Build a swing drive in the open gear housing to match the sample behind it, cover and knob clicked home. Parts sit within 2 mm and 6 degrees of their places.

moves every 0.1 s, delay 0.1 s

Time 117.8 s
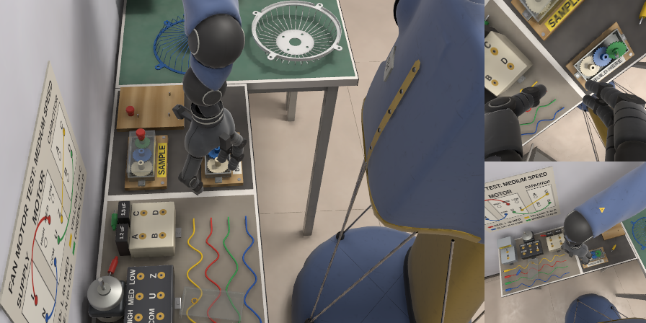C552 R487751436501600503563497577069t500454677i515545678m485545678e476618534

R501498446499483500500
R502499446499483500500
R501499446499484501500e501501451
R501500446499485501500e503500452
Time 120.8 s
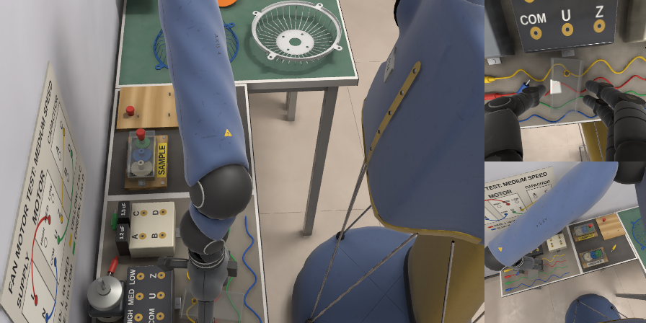C552 R488766374500600502511498599069t500454677i515545678m485545678e478628468

hold
Rt500499500
hold
R501499500t500504500i500496500m500496500
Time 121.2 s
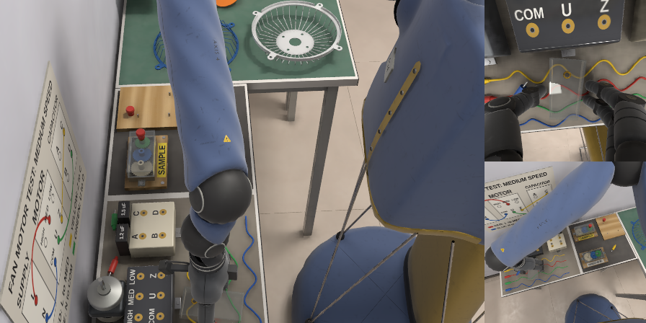C552 R488768374500600502511498599070t500453677i515545678m485545678e477630467

Rt500505500i500495500m500495500
Rt500505500i500495500m500495500
Rt500505500i500495500m500495500
Rt500505500i500495500m500494500
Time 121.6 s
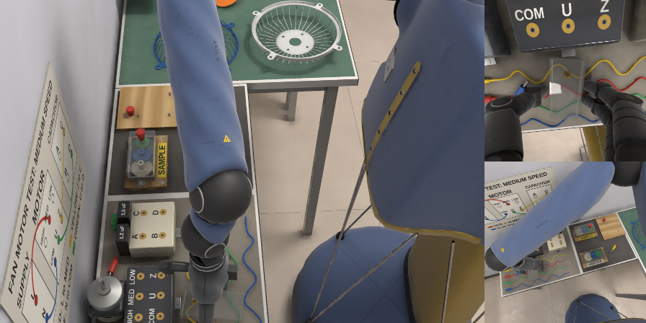C552 R488768374500600502511498599061t500458677i515541678m485540678e477630467

Rt500506500i500495500m500494500
Rt500501500i500495500m500499500
Rt500506498i500496499m500496499
Rt500516496i500490498m500489497
Rt500525493i500483496m500482495
R501498500t500526492i500481495m500480495
R501492500i500480495m500479495
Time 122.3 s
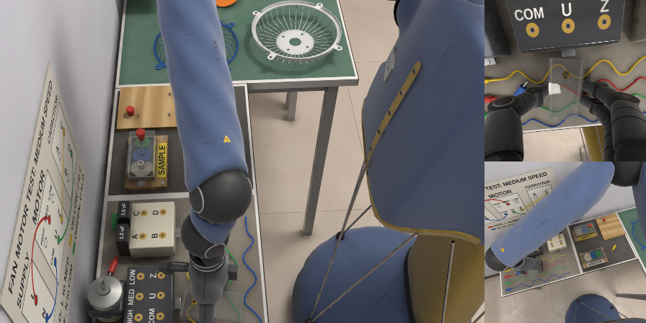C552 R488768374500600502511498599053t500462676i515537678m485537678e477630467

R501484501
R501475505500502500500
R501469512500506500500
R500469525500510500500
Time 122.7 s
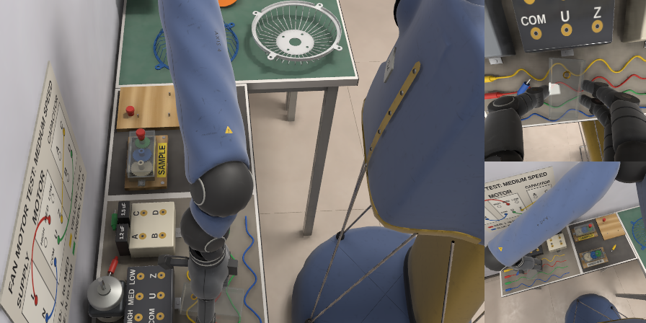C552 R488762374500600502512498599052t500462676i515537678m485537678e478626469

R500472537500514500500
R500477545500518500500e494487547
R500482549501521500500
R500487549501523499500
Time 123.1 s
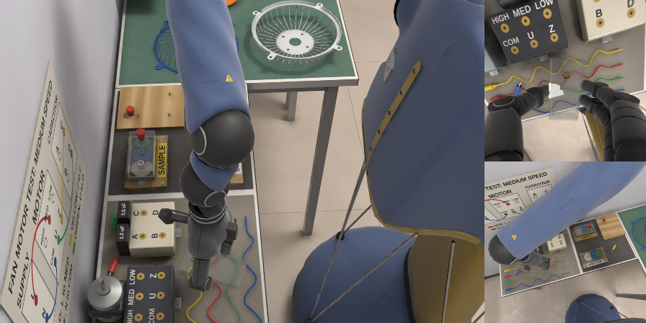C552 R488750391500600501535499594052t500462676i515537678m485537678e476618491

R501490548501524499500
R501492548501525499500
R501494548501526500500e497502550
R501495549501526500500e500501550
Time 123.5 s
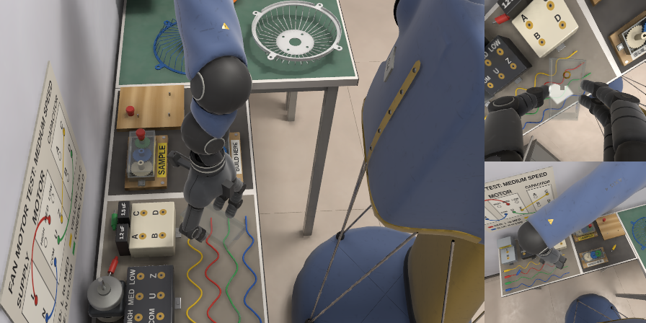C552 R488746409501600501562499578052t500462676i515537678m485537678e474619508

R500496548501526499500e502502550
R500497548501525499500e503504551
R500499548501524500500e505504550
R501500549501523500500
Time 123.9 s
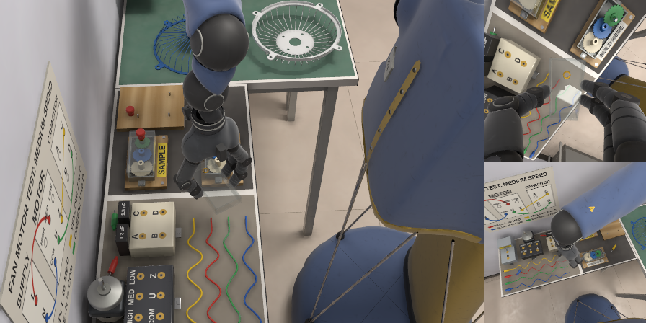C552 R488745431501600500587499549052t500462676i515537678m485537678e475619531

R501501549501522499500
R501504549501519499500
R500507547501516500500e512509548
R501513538501511500500e509511536
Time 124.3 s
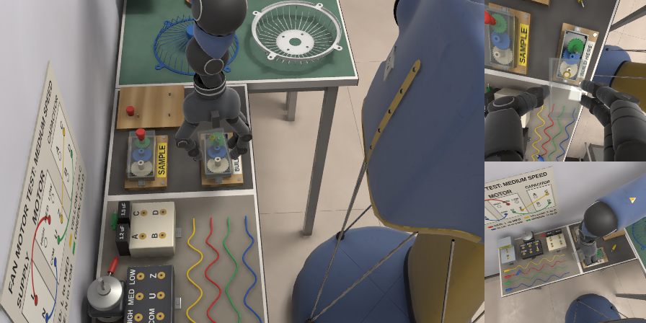C552 R488746452502600499598499518052t500462676i515537678m485537678e479622554

R501518525501507500500e502515523
R501520512e496516510
R501516503501501500500
R501509499
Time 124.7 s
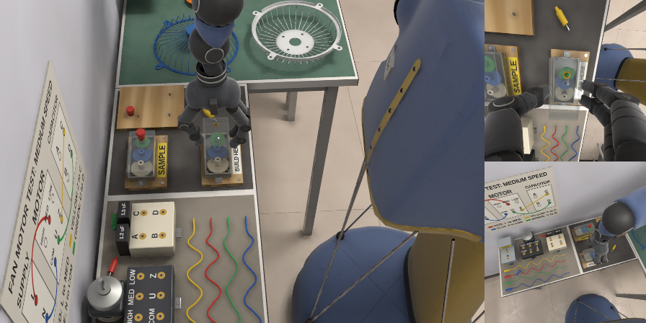C552 R488753465502600499600499506052t500462676i515537678m485537678e480628565

hold
hold
hold
hold
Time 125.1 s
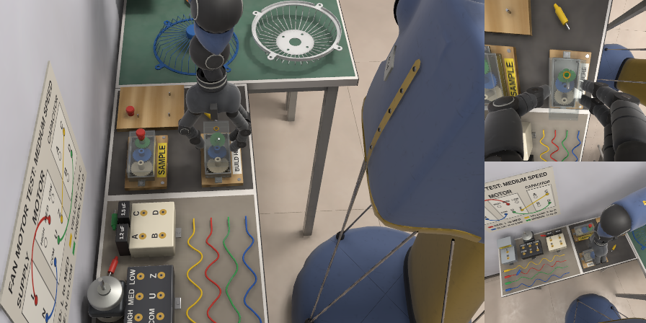C552 R488756465501600500600499506052t500462676i515537678m485537678e479629564

hold
hold
R501499498
hold
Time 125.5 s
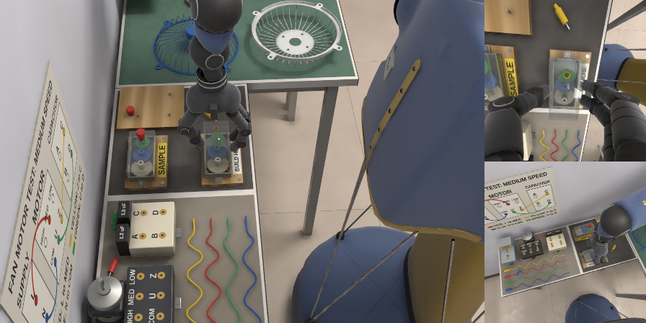C552 R488756465501600500600499506052t500462676i515537678m485537678e479629564

hold
hold
R500491499
R501482497
R502478489
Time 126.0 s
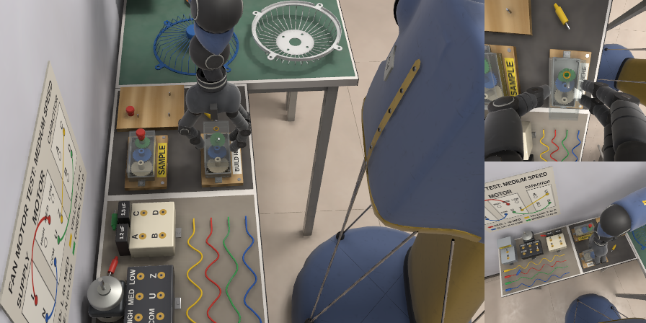C552 R488755464501600500600499506052t500462676i515537678m485537678e479629564

R502479478
R503488462e492491466
R504498449e485497450
R504506443e482504444
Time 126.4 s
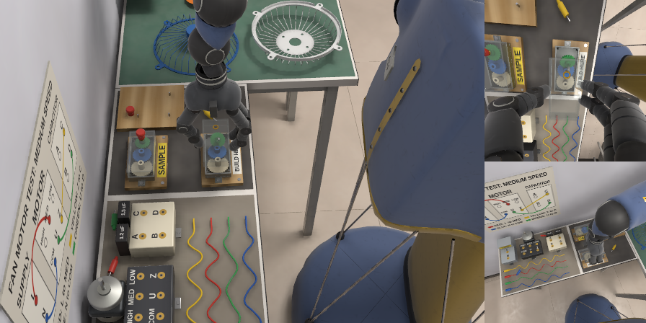C552 R488747456501600500600499506052t500462676i515537678m485537678e479623556

R505511445e483509445
R505518448e484515447
R504523453e485520451
R503530466e486525463
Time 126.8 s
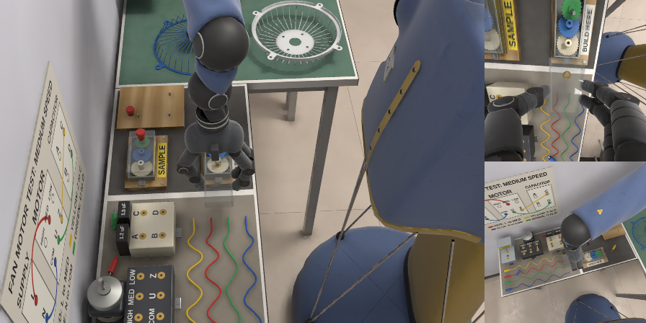C552 R490752432502600501600498506052t500462676i515537678m485537678e472626530

R502533479e488526477
R502529491
R502520498
R501509500
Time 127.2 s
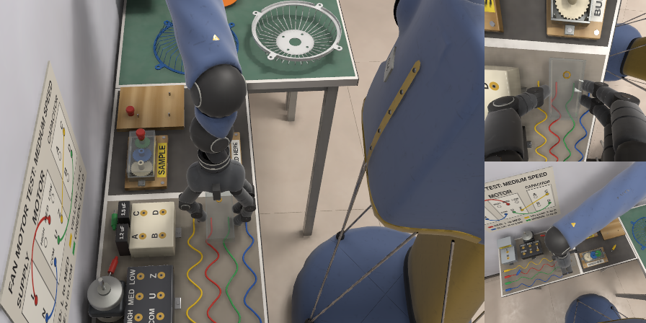C552 R490765422502600501600498506052t500462676i515537678m485537678e467635517

R501502500
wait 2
Rt500513497i500489498m500489498
Rt500501500i500499500m500499500
Rt500499500i500501500m500501500
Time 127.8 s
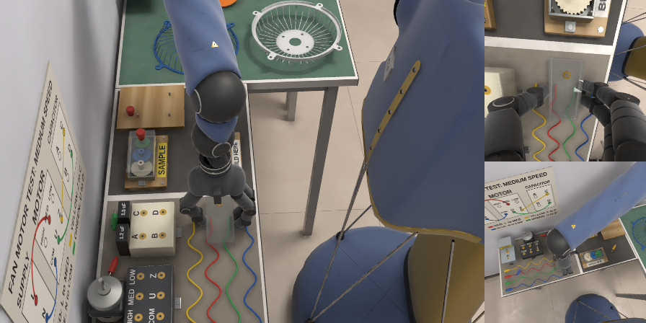C552 R490768422501600500600499506054t500461676i515537678m485537678e466637517

Rt500498500i500503500m500503500
Rt500497500i500504500m500504500
Rt500497500i500504500m500504500
hold
hold
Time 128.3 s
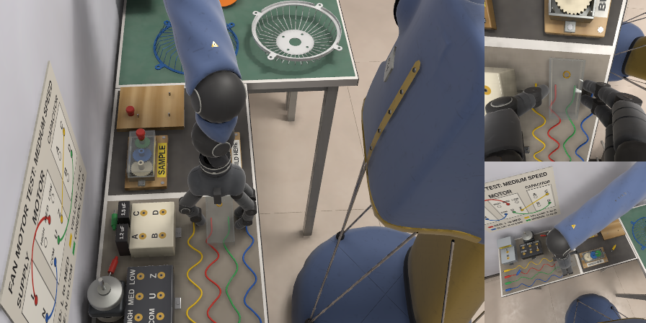C552 R490768422501600500600499506061t500458676i515541678m485541678e466637517

R501496499t500499500
R501489499
R501483502502500500500
R500478506505498500500
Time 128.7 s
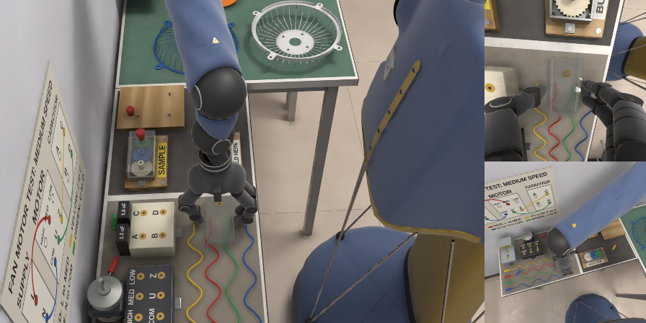C552 R490765422501600500600499506063t500457676i515542678m485542678e466636518

R500476512509496500500
R499476520514494501500
R499478526518492501500e516465470
R499479527519491501500e520462463
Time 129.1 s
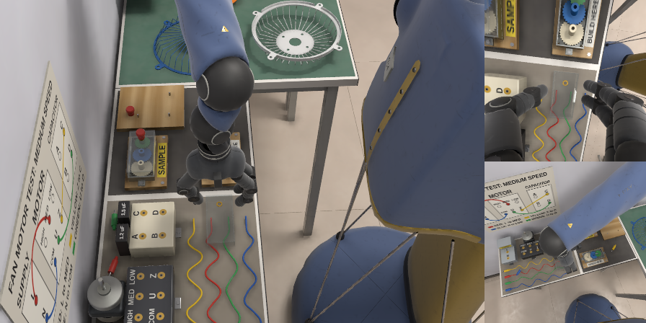C552 R490755430500599515599498513064t500456676i515542678m485542678e470626514

R499481528520492501500e528454457
R499485532520492501500e537448450
R499492535519492501500e540451447
R499500537517493501500e536464449
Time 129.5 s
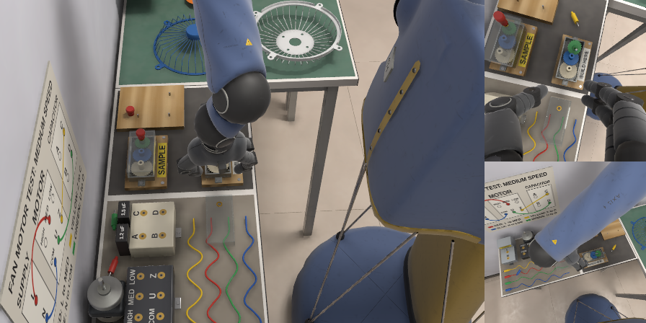C552 R489749444496591541597494524064t500456676i515543678m485542678e482607497

R499506536515494501500e523483458
R499506532513495500500e510499470
R499504525511496500500e504504478
R500503518508497501500
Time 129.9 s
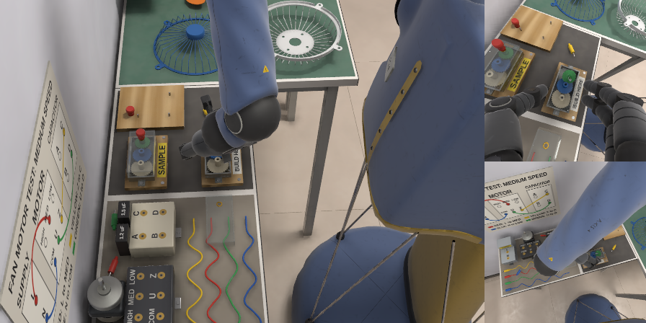C552 R488751460491580560595488530064t500456676i515543678m485542678e493598478

R501502511505497501500
R502500505
hold
R501499499
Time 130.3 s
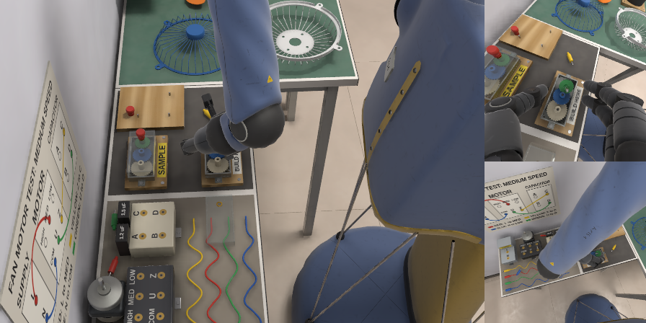C552 R488751463489577563594487532064t500456676i515543678m485542678e493598475

hold
R501501500499500500500t500507500i500492500m500492500
R501505503497500499500t500503500i500498500m500498500
R500508506495501498500t500512498i500490498m500490498
R499510508494501499500t500505500i500494500m500494500
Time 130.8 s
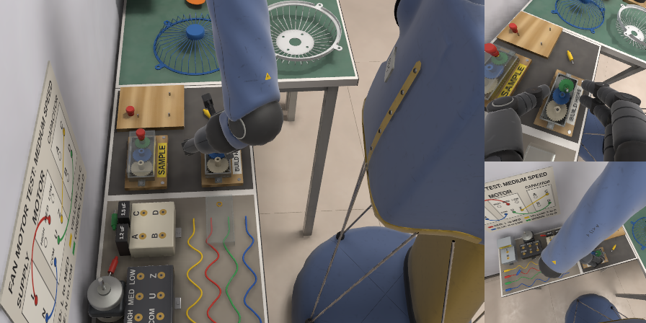C552 R489753464490579561594487533056t500461676i515539678m485538678e492599477

R500510508495500499500t500504500
R501510507t500503500i500498500m500498500
R500509506t500516496i500488497m500488497
R499508505t500503500i500497500m500497500
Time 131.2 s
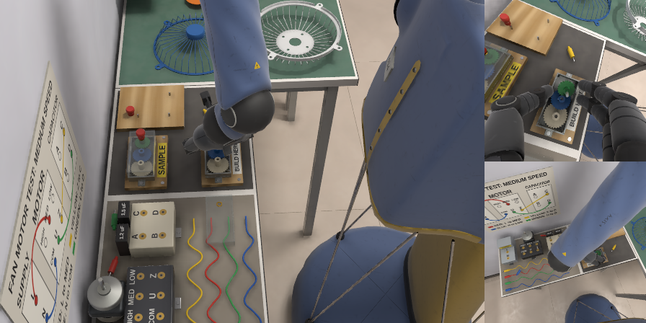C552 R488758467491582556594488533041t500468676i515532678m485532678e488601486

R500505504t500496502i500502501m500502501
R501502502
Rt500496501
Ri500501500m500501500
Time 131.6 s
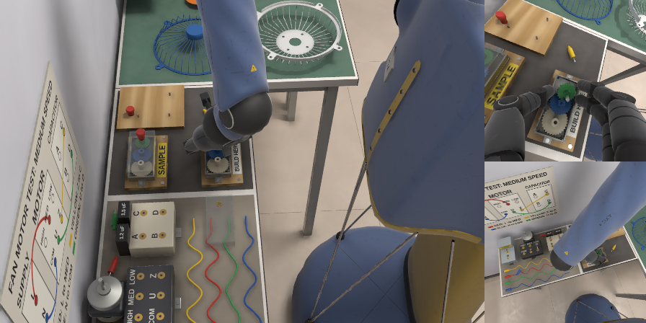C552 R488760469491582556594488533041t500468677i515531678m485531678e486603486

hold
Rt500505500i500495500m500495500
hold
Rt500505500i500495500m500495500
Rt500505500i500495500m500495500
Rt500505500i500495500m500499500
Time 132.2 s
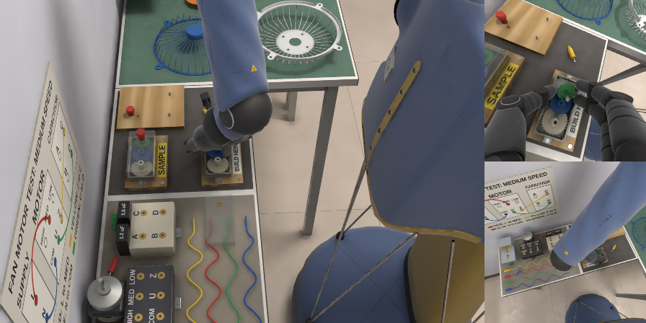C552 R488760469491582556594488533032t500472677i515527678m485527678e486603486

Rt500505500i500495500m500500499
Rt500505500i500495500
Rt500502499i500499499m500496499
Rt500503499i500498499
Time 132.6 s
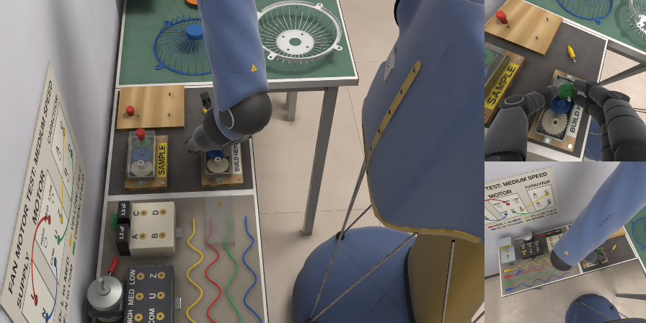C552 R488760469491582556594488533026t500477677i515523679m485527678e486603486

Ri500496499m500495500
R501499499499500500500t500504499i500496499
R501498500497500500500
R500497501493500499500
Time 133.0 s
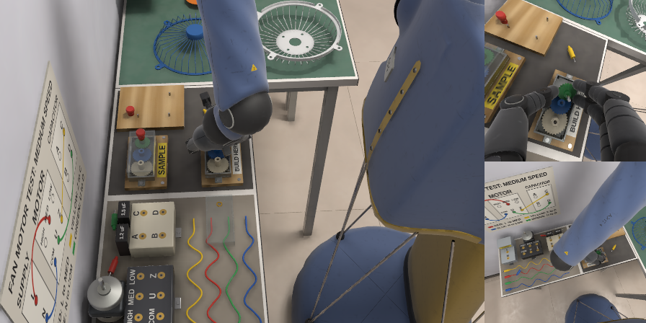C552 R488760469491583556594488533024t500477677i515523678m485525678e486603487

R500496503488500498500t500503499i500497499m500498499e498492548
R500495505485500497500
R500494505483500496500
R500494505482500496500t500504498m500497499
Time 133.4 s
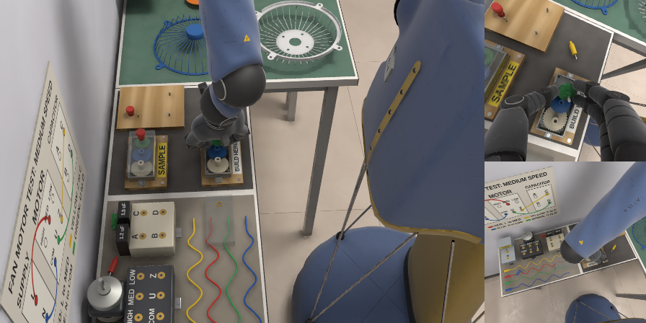C552 R487759470493590543593491535024t500477677i515523678m485525678e486600505

R499495505482501496500
R499495504482500496500e506509580
R500496503483500496500t500503499e509512575
R500497503486500497500t500504499e508514564
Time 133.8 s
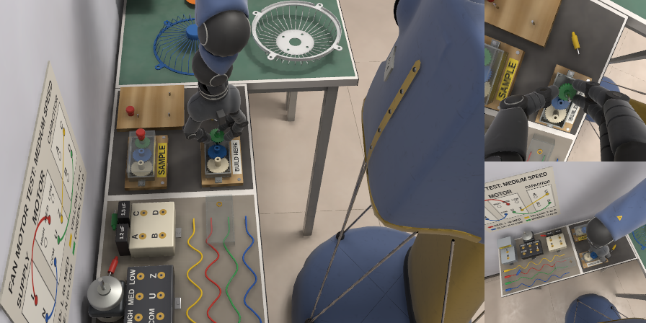C552 R487758472499598518593495537024t500477676i515523678m485525678e487601538

R500498502490500498500t500503499
R500498500493500498500
R501498499
hold
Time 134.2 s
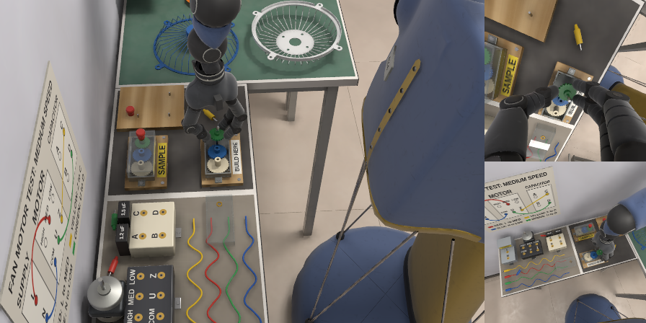C552 R487757473502600502593497538024t500477676i515523678m485525678e490606558

hold
hold
R499500500500500494500
R498501500500500489500
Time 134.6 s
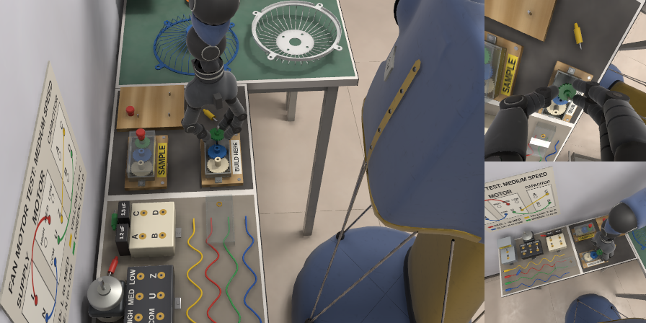C552 R487757473503600501593497538024t500477676i515522678m485525678e490607560

R498502500500500492500
R500502499500500497500
R502501499
R502501499
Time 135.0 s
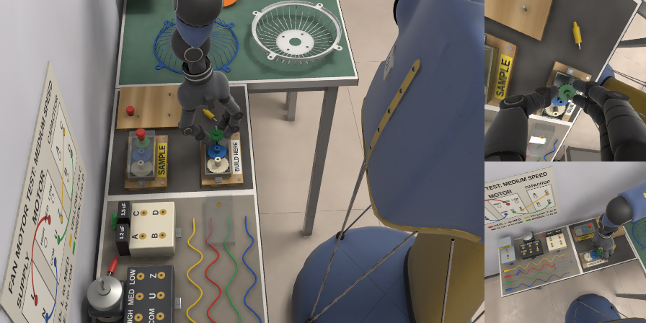C552 R486758473513599500592488538024t500477676i515522678m485525678e489609561

R501502499
R501503499
R501504499
R501504499e498502498
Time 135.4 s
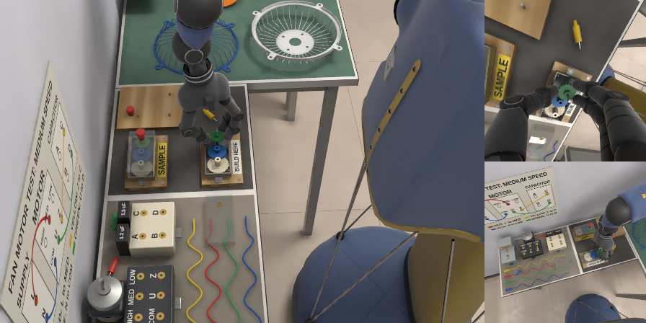C552 R486759473513599501592488538024t500477676i515522678m485525678e488611560

R501503499
R501501499
R501501499
hold
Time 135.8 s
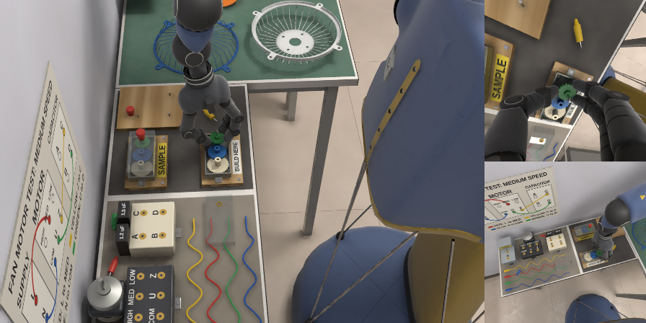C552 R486760473513599500592488538024t500478676i515523678m485525678e487611560

Ri500496499m500496499
hold
Rt500502500i500497499m500497499
Rt500501500i500499500m500499500
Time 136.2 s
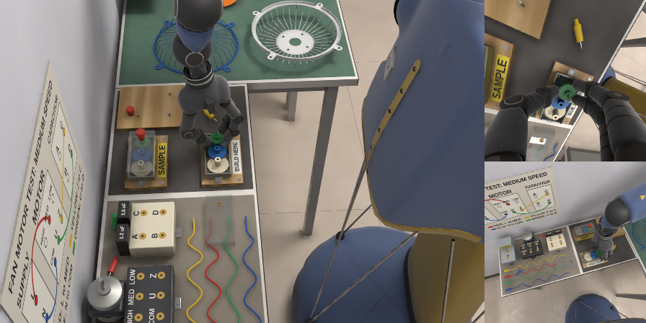C552 R486761473513599500592488538023t500478676i515523678m485525678e487611560

Rt500499500i500501500m500501500
Rt500498500i500502500m500502500
Rt500496500i500503500m500504500
Rt500494501i500504500m500504500
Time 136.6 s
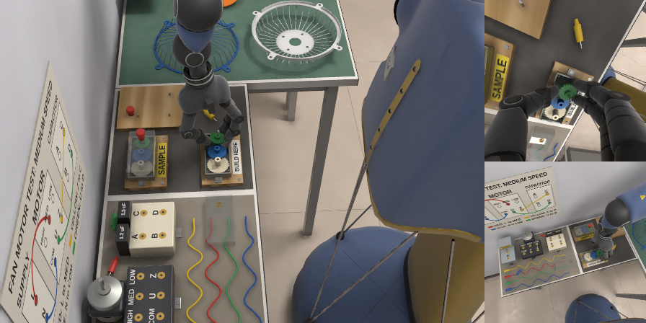C552 R486761473513599500592488538027t500477675i515525678m485527678e487611560

Rt500490501i500506500m500505500
Rt500489502i500504500m500502500
Rt500489502
Rt500491502
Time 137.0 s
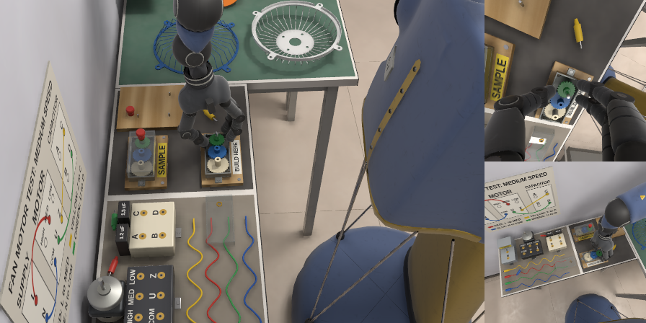C552 R486761473513599500592488538039t500469676i515530678m485531678e487611560

Rt500499500
R501497500t500503499
R501495500
R501496499
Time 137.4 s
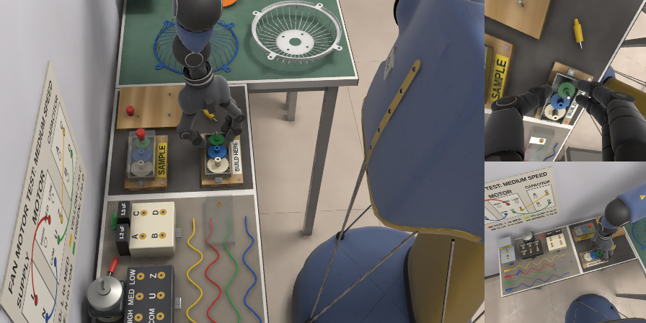C552 R486760473513599500592488538041t500467676i515530678m485531678e488611560

hold
Rt500501500
hold
R501498499t500496500i500505500m500504500
R501492499500500502500t500487500i500513500m500513500
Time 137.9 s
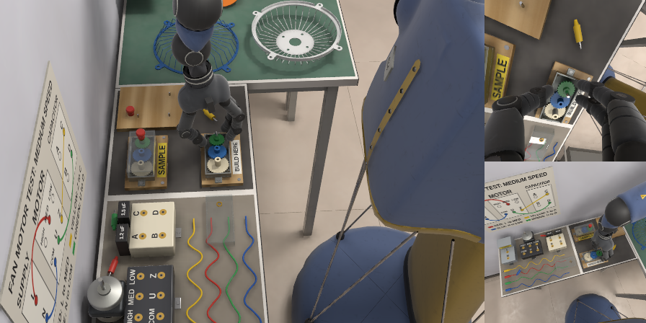C552 R486760473513599501592488538041t500468676i515530678m485531678e488610560

R502486497500501504500t500486500i500514500m500514500
R503483488500502504500
R503485476500503504500
R504491462501505504500e493492465
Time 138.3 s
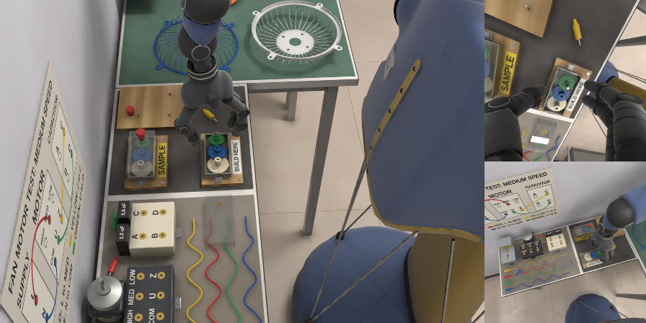C552 R487755470508600500593492536068t500454676i515544678m485544678e490607559

R505495451501508504500e488495454
R505498447501510503500e486499452
R505499447500512503500e487502452
R506500448499512502500e489504454
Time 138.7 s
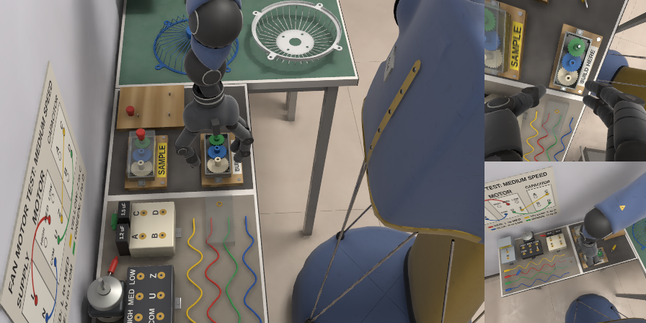C552 R488753449503600501597497524069t500453676i515545678m485545678e486604540

R506500449499511501500
R505501453500509501500
R504502460500506501500
R503504471499504500500
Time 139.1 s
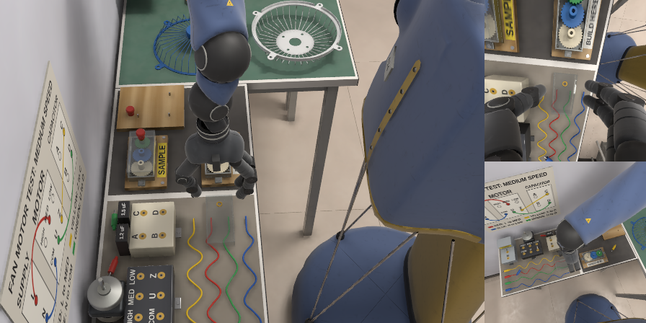C552 R490754429501600501600498509069t500453676i515545678m485545678e481606520

R502505482e496507486
R502503491
R501500497
hold
